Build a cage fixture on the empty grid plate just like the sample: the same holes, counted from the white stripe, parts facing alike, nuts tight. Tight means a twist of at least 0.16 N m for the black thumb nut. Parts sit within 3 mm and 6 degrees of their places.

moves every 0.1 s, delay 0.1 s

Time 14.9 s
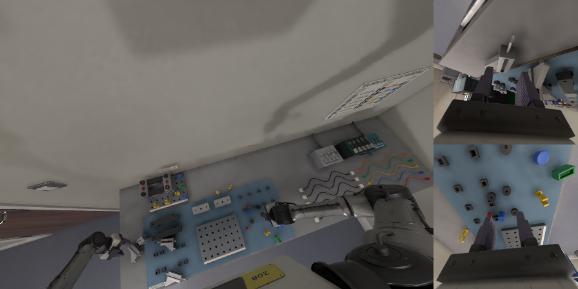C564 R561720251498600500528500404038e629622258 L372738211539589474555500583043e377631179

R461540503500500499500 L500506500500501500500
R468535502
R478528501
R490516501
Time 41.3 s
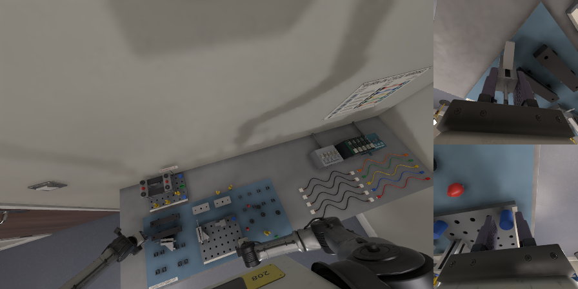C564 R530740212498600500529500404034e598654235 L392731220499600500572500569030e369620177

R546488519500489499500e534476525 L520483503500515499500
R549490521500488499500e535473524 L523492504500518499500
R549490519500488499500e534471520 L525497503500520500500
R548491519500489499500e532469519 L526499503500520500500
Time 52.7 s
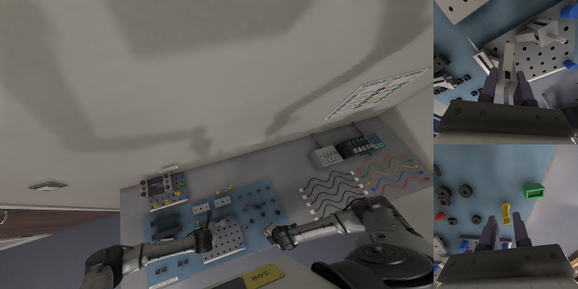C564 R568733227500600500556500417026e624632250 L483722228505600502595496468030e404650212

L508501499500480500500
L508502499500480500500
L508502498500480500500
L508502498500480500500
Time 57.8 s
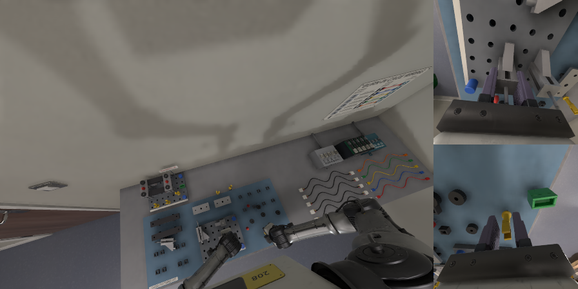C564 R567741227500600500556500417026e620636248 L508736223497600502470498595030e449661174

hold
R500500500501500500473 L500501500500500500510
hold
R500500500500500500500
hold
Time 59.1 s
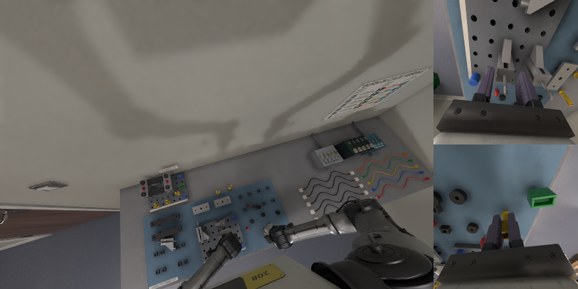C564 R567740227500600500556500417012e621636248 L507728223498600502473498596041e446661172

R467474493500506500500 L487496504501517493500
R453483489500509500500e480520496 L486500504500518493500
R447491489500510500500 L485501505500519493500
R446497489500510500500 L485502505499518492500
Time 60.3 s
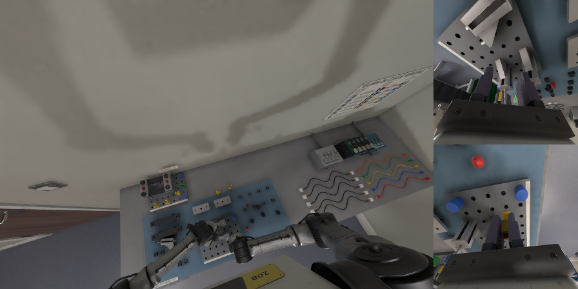C564 R520732218500600500528500404012e593656238 L489727229526596488547499588044e415657188

L484502503495518494500
L484502502495518495500
L484502503495518495500
L484502503494518495500
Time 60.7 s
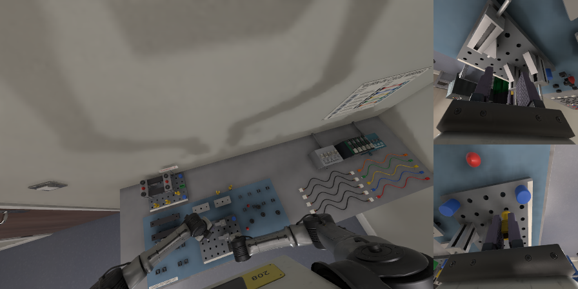C564 R520736218500600500528500404012e592656237 L482728230529592474568499573044e408654196

L483502504494518495500
L483502504494518496500
L483502503494518497500
L485502502493518497500
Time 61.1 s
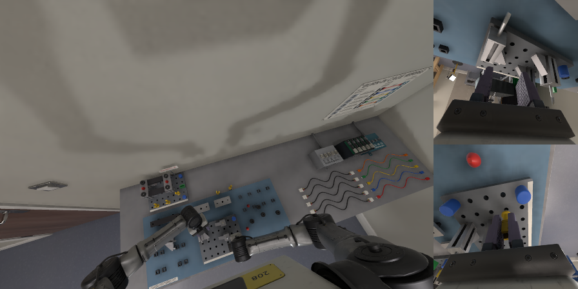C564 R520736218500600500528500404012e592656237 L475729231526587459585499553044e406652204

L486504502493517497500
L488511502495513498500
L491516502497508499500
L495513501
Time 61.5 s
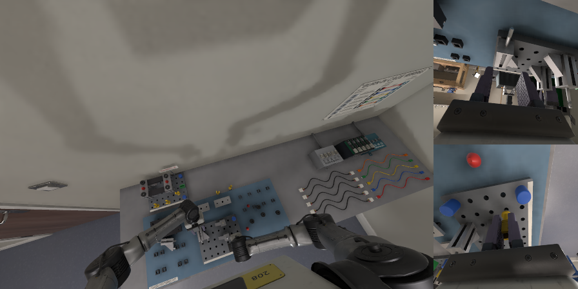C564 R520736218500600500528500404012e592656237 L470730232520583447594499534044e407651211

hold
L500501500
hold
hold
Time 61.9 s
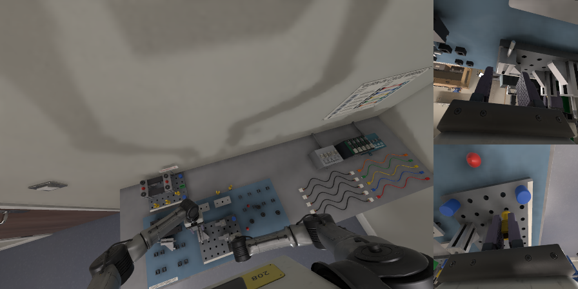C564 R520736218500600500528500404012e592656237 L468734233517582445596499530044e409652213

hold
R501502500 L500510499
R501504500 L500520498
R501506500 L501525498500501500500
R500506500 L500522500
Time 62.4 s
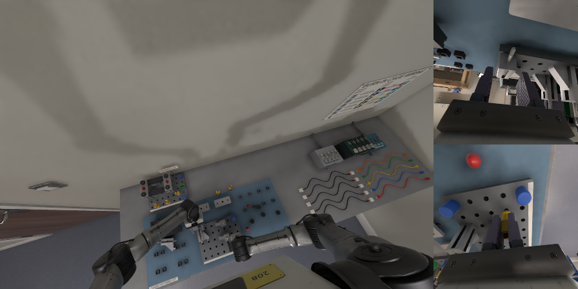C564 R520736218500600500528500404012e592656237 L468738232518582445595500530044e411653213

R500508500e495501502 L500513501
R500510500
R500507501 L499500500
hold
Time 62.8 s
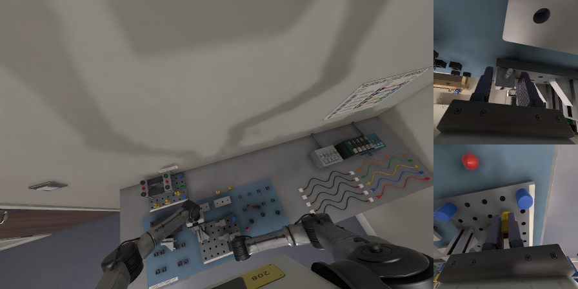C564 R520740218500600500528500404012e590657237 L468744232517582445596499529044e416654214

hold
hold
R500501500500500499510 L500500500500500500460
L500500500500500500460
L500500500500500500460
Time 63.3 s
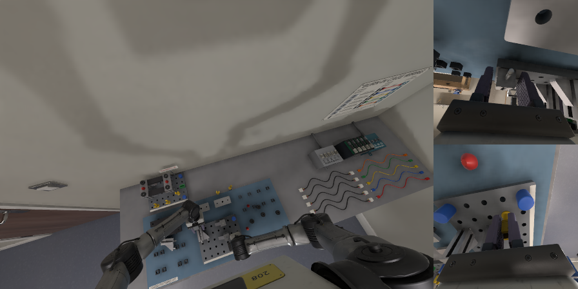C564 R520740218501600500528500404012e590657237 L468745232517582445596500529044e415654214

L500500500500500500460
L500500500500500500467
hold
R500492501 L500492500
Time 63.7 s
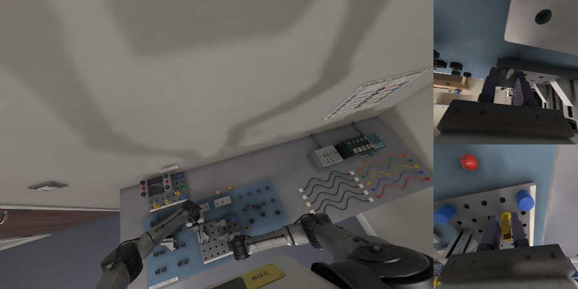C564 R520741218501600500528500404022e590657237 L468745232517582445596500529030e415654214

R500478501 L500477499
R499471511500503500514 L501469498503500501500
R498474528500508500500 L502473495508500503500
R498484544501512500500 L503481492512500504500
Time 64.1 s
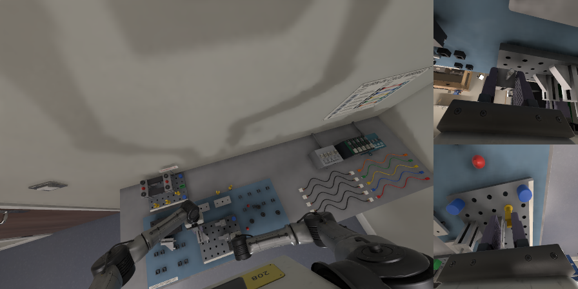C564 R520732221501600500525500403022e593656239 L468736232516584448596500529030e410652212

R498495552500515500500 L503488493515500504500
R497502555500515500500 L502493494517500505500
R497504557500515500500e497496522 L502494494519500506500e492500479
R497504556501515500500e495496521 L503495493519500506500
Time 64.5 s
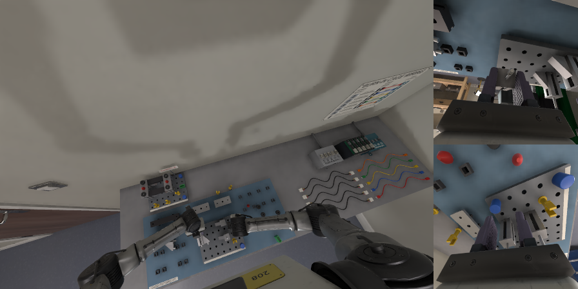C564 R519730242501600500505500400036e595653246 L469731229509594469596500529030e403651206

R497504555500516500500e494497519 L503495493518500505500
R497504555500516501500e492497517 L502495493518500505500
R496504556500515501500e491497518 L502495491518500505500
R497503554501515500500 L503494491519500506500
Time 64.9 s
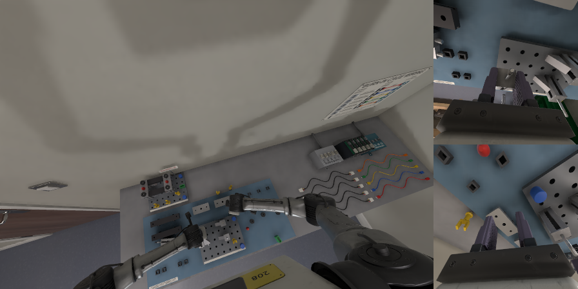C564 R518731262500600500485500401036e592652254 L470729226503600492596500529030e401651197

R497503555501515500500 L503494492519500506500
R497505548500513500500 L503494492518500506500
R498508537500510500500 L503494493518500506500
R499508522500506500500 L503494493519500506500
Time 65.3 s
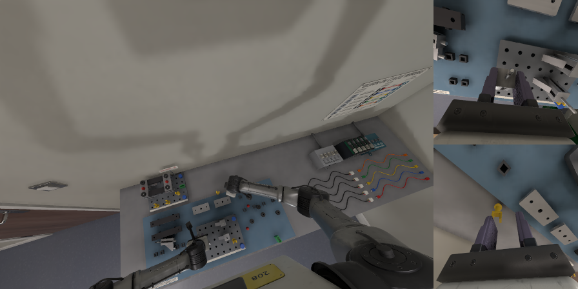C564 R517734286500600500463500407036e587651261 L471726223494597521596500529030e402651188

L503493492519501505500
R500501502 L503493491519501505500
L502493491519500506500
L503493492519500506500
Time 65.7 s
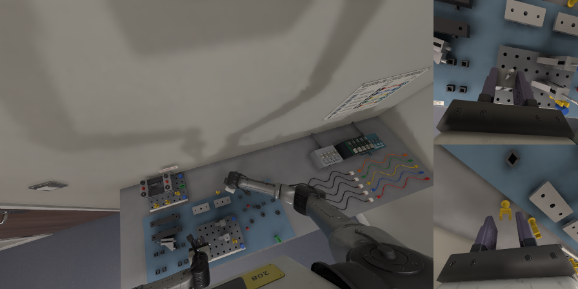C564 R516735290500600500460500409036e584651263 L472724219487587547596499528030e404652181

L503494493518500506500
L502495494518500506500
L502497494519500505500
L502500494517500505500
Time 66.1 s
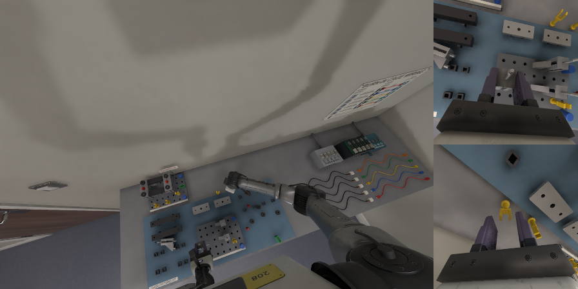C564 R517735290500600500460500408036e584651263 L473721216480570568596500528030e409653175

L502504493512500504500
L502509494507500502500
L502516496
L501516498
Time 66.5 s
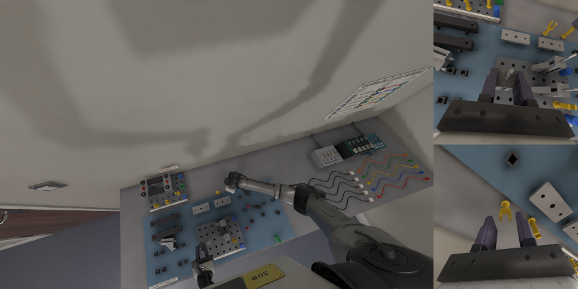C564 R517735290500600500460500408036e584651263 L474724214477558578596500528030e414655172

hold
L500502500
L499500500
hold
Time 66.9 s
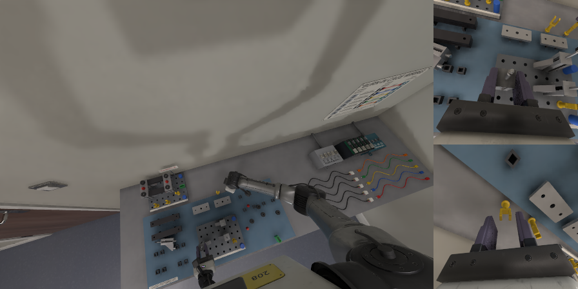C564 R517735290500600500460500408036e584651263 L474727214478558578596500528030e417656173

hold
R500501500500506500500 L499501500501500500500
R500503500500511500500 L497503500
R500506500500513500500 L498503500501500500500
R500510500500511500500 L499503500
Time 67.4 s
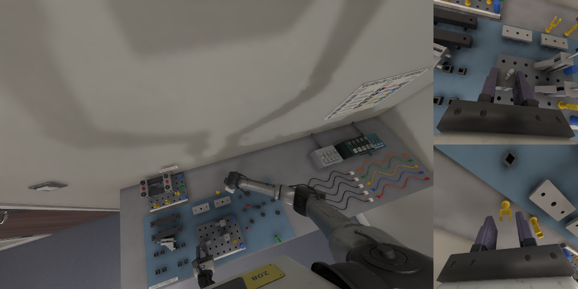C564 R517736290500600500453500412036e583652261 L474728214478557579596499528030e416656173

R500517500500507500500 L500504500
R500522500 L500506499
R500516500 L500508500
L500510500
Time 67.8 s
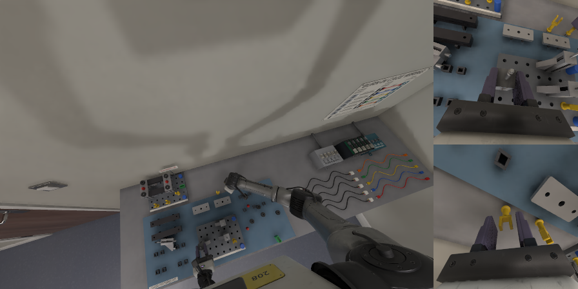C564 R517742290500600500443500418036e580654259 L474730214478557579596499528030e417656173

L500507501
hold
hold
R500500500500500500464 L499500500500500500510
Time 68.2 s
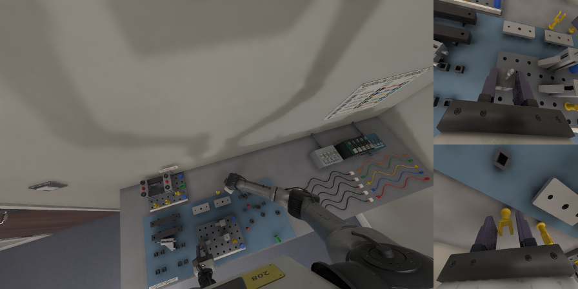C564 R517744290500600500444500417036e579654259 L474732214478557579596499528030e419657173

hold
hold
hold
hold
hold
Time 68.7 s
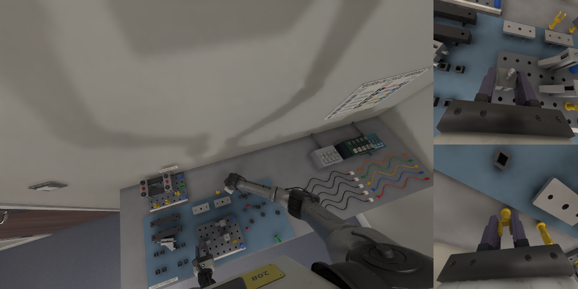C564 R517744290500600500444500417022e579654259 L473732214478557579596499528039e419657173

R500497500 L501498500
R500484500 L501485500
R500468500 L500470500e483494498
R500453500 L496457501e476490497
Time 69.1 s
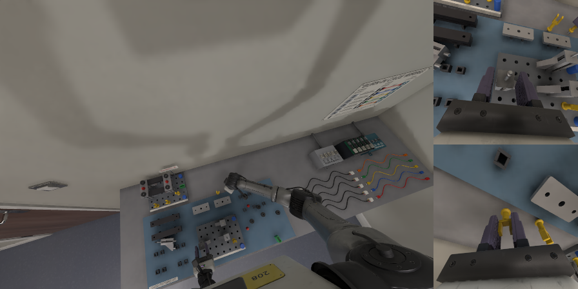C564 R517739290500600500444500417021e580654259 L474728214478557579596499528040e418656173

R500445500 L493453504500501500500e473488497
R499443496500499500500 L492467504497507499500e471487501
R498448488500498500500 L492486505493513499500
R495463471500492500500 L491497505491516499500
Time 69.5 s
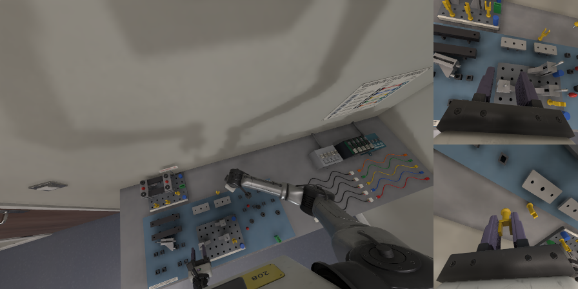C564 R517717289500600501444500417021e590650262 L471714215483560578598499522040e407652172

R493480454499486500500e508500494 L490501506490517499500
R492492443499483500500 L488503505490517499500
R492496443500483500500 L487504506490516500500
R492497441500483500500 L487504506490516500500
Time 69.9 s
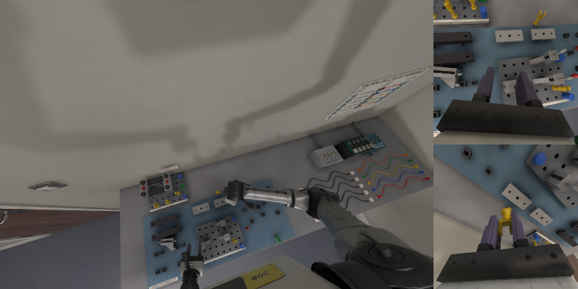C564 R514709271499600500461500408021e594649259 L467714217501571570600500498040e395646177

R492497441500483499500 L487505506490517501500
R491497442500483500500 L486505506490517502500
R491497442499483500500 L486504505490516502500
R492497442499483500500 L486504505490516502500
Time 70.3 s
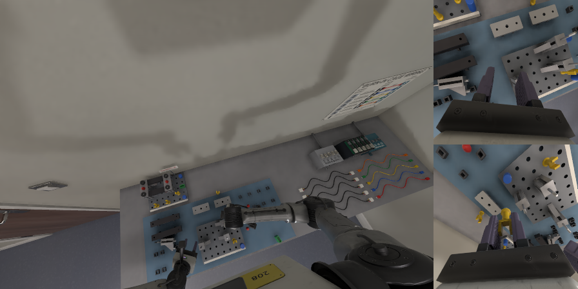C564 R510708246500600501485501401021e592653252 L461716220515580557597500475040e385639184

R492497443500483500500 L485504505490516503500
R492497443500483500500e484509483 L485504506491516504500
R492497443500483499500e481509483 L485504505491517504500
R492500446500483499500 L485504506491517505500
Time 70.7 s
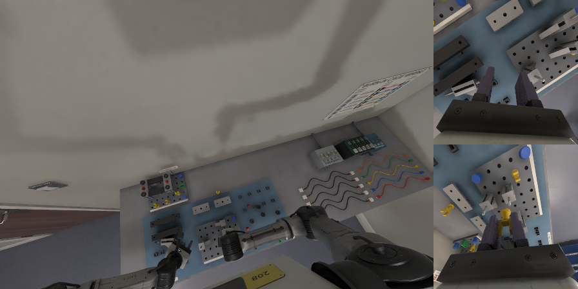C564 R507707222500600500510501400021e587657244 L455717222523588542588500453040e378632193

R493504451499485500500 L484504506491517506500
R496512466499490500500 L485504505492516506500
R498520481500495500500 L485504506492516506500e496486534
R499526492 L485504506493516507500
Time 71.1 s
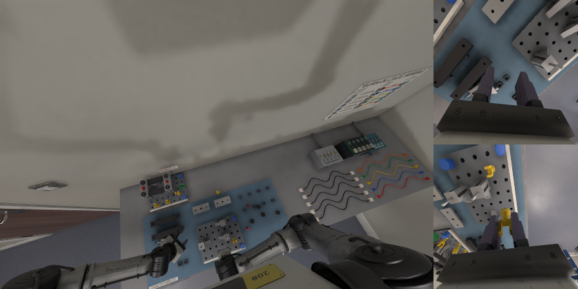C564 R504710205500600500527500404021e580660237 L449719224523594525575499433040e374626204

R500529498 L483504507493516508500e499488529
R500529501 L483504505493517508500e500491522
R499529501 L483504506494517508500
R500529500 L484504505495516509500
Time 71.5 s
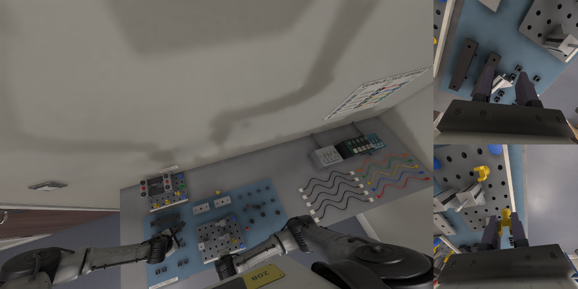C564 R504722204500600500528500404021e578660235 L442721226517598511557500418040e373622216

R500529500 L485505506495516509500
R501526500 L486506505495516509500
R500521500 L487509505496516509500
R500513500 L489522504497511507500
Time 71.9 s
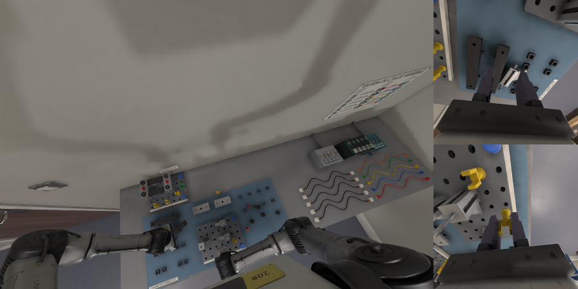C564 R504733204500600501528500404021e575661234 L436723229506600502536500407040e376618228

L491535504499506504500
L494539502
L498533500500501501500
L500519500
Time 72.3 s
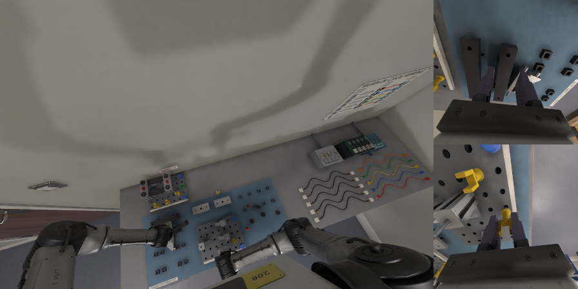C564 R504736204500600500528500404021e575661233 L432737230500600500528500404040e383623233

hold
hold
hold
R501502500500499500500 L499509500
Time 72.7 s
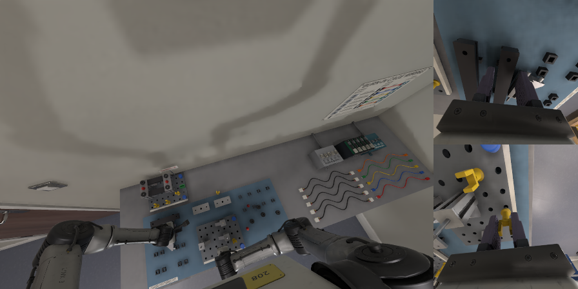C564 R504736204500600500528500404021e575661233 L432740230500600500528500404040e386626233

R501504500500498499500 L498517500
R501506500 L499520499
R500506500 L500517499
R500508500 L500511500
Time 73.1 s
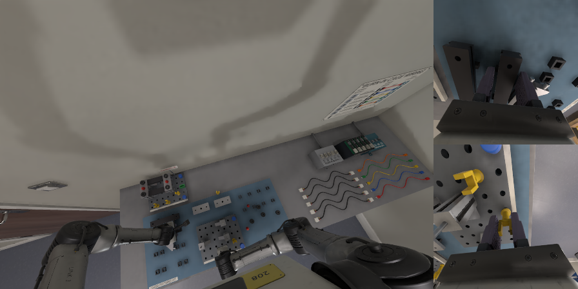C564 R504737204501600500530500405021e574661233 L432746230500600500528500404040e389630232

R500509500
R500507500
hold
hold
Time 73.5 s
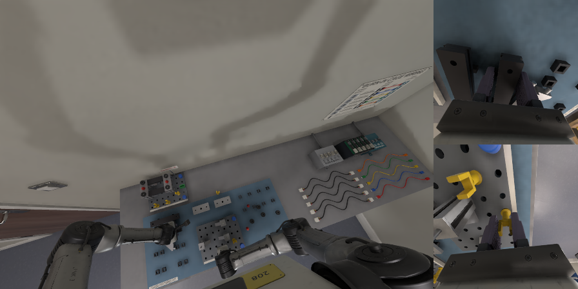C564 R504740204501600500530500405021e573662233 L432748230500600500528500404040e390631232

R500501500500500500511 L500500499500500500460
hold
hold
hold
hold
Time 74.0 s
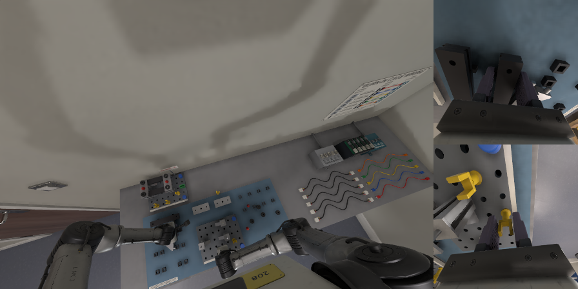C564 R504740204501600500530500405031e573662233 L432748230500600500528500404038e390632232

hold
R500498499
R500485499e503498506
R500470500
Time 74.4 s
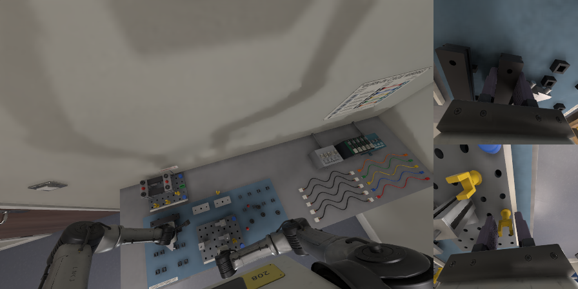C564 R504740204501600500530500404032e573662233 L432748230500600500528500404029e390631232

R499457502
R500451504500501500494
R498457518500503500500
R496470536500504500500
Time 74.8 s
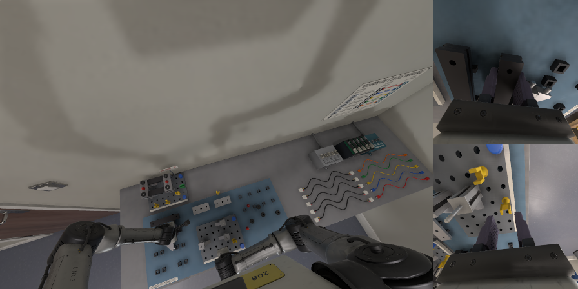C564 R504724204500600500529500404032e577661235 L432748230500600500528500404029e390632232

R494485549500506500500
R494495554500507500500 L500497501
R494499555500507500500e501494529 L501485500
R494499556500506500500 L503470500
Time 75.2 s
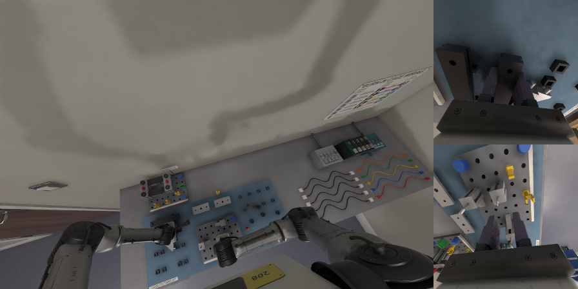C564 R502716222500600500522500402026e580659244 L432748230500600500528500404029e390631232

R494499557500507500500 L515463499e486484502
R494499555500507500500 L531464497
R495500555500507500500 L546470494
R494500556500507500500 L551476495
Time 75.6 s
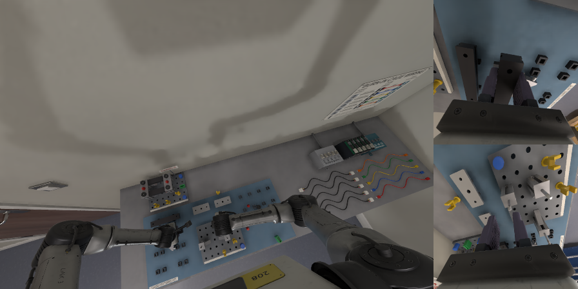C564 R500716245500600500512500401026e580655255 L438735229500600500528500404029e386626233

R494499556501507500500 L553479494
R494499554501506500500 L553480493
R494503553500507500500 L553480493
R494510550500507500500 L552480494
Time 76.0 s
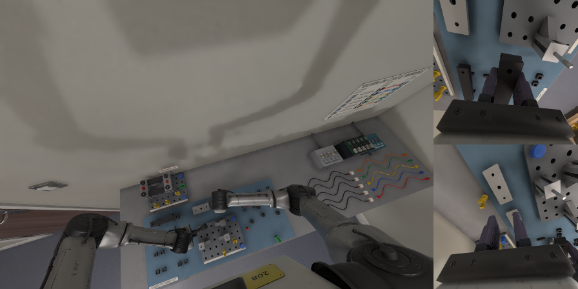C564 R497716268500600500503500400026e577652264 L460725226500600500528500404029e395631238

R496527534 L552479495
R498542517 L552480494e537516509
R500544504 L552480493e539516507
R500535500 L551482493
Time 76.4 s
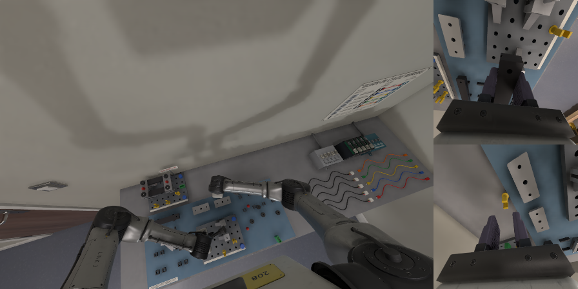C564 R496726283501600499496499400026e571652268 L481717224500600500528500404029e409637243

R501520499 L543491495
L533503496
L518513498
L508517499
